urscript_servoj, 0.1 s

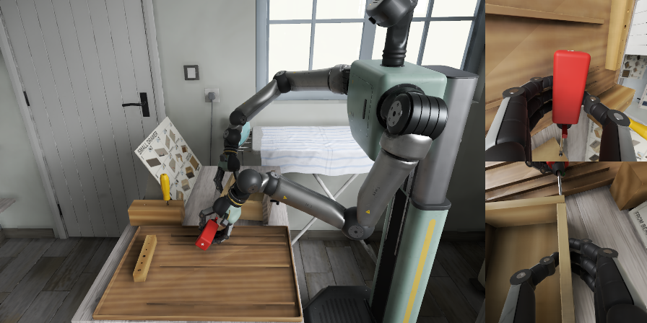R joints 81 46 -108 89 -34 19 148, 579 -128 57, 10 63 -77, 98 -19 -4, 8, tips 0 -15 143, 23 11 146, 0 11 146, -23 11 146. L joints 11 -3 -20 103 42 -77 147, 619 134 56, 57 -4 -82, 81 -16 57, 35, tips 0 28 145, 23 -25 146, 0 -25 146, -23 -25 146. Torso joints 757. Base. Camera 483 1022 725, 2 -91 -42, -100 -2 -2
servoj([1.4156, 0.8081, -1.8839, 1.5549, -0.5866, 0.3282, 2.5864]) # right
rq_move(238) # right
set_thumb([0.000, -0.015, 0.143]) # right
set_index([0.023, 0.011, 0.146]) # right
set_middle([0.000, 0.011, 0.146]) # right
set_ring([-0.023, 0.011, 0.146]) # right
servoj([0.1881, -0.0495, -0.3505, 1.7986, 0.7319, -1.3474, 2.5688]) # left
rq_move(183) # left
set_thumb([0.000, 0.028, 0.145]) # left
set_index([0.023, -0.025, 0.146]) # left
set_middle([0.000, -0.025, 0.146]) # left
set_ring([-0.023, -0.025, 0.146]) # left
set_torso([0.757])
set_base([0.000, 0.000, 0.0000])

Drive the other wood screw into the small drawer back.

servoj([1.4067, 0.7886, -1.8835, 1.5426, -0.5803, 0.3290, 2.5891]) # right
rq_move(255) # right
set_thumb([0.000, 0.016, 0.125]) # right
set_index([0.023, -0.007, 0.138]) # right
set_middle([0.000, -0.007, 0.138]) # right
set_ring([-0.023, -0.008, 0.137]) # right
servoj([0.1836, -0.0563, -0.3600, 1.8044, 0.7301, -1.3452, 2.5694]) # left
rq_move(213) # left
set_thumb([0.000, -0.008, 0.128]) # left
set_index([0.023, -0.007, 0.141]) # left
set_middle([0.000, -0.005, 0.139]) # left
set_ring([-0.023, -0.004, 0.139]) # left
set_base([0.000, 0.000, -0.0001])
